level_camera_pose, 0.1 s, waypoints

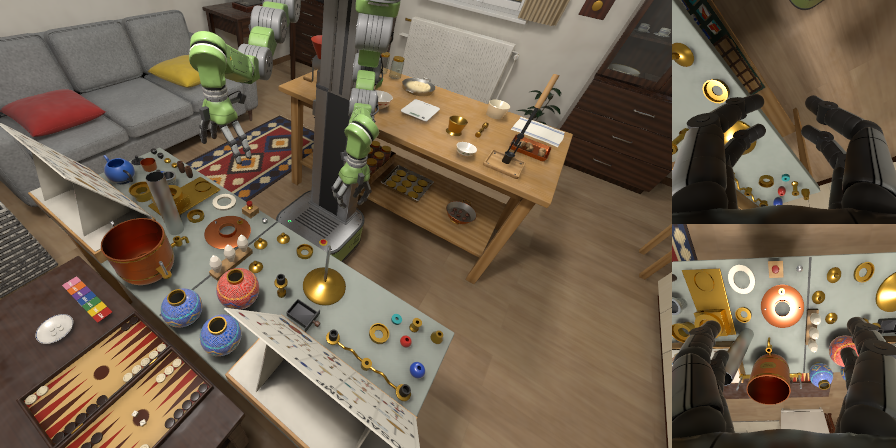R -272 540 795, 0 100 0, 81 0 -59, 126, tips 18 -74 147, 18 74 147, -18 74 147, -18 -74 147. L 115 699 783, 0 100 0, 92 0 39, 42, tips 18 29 146, 18 -29 147, -18 -29 147, -18 29 147. Base. Camera 883, 7 72 69, 100 -10 0
R432635449500600500581500441126t500500500i500500500m500500500r500500500 L529675446500600500592500539042t500500500i500500500m500500500r500500500 B500500500

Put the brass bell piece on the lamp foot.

L529675445500600500592500539042 B501525500
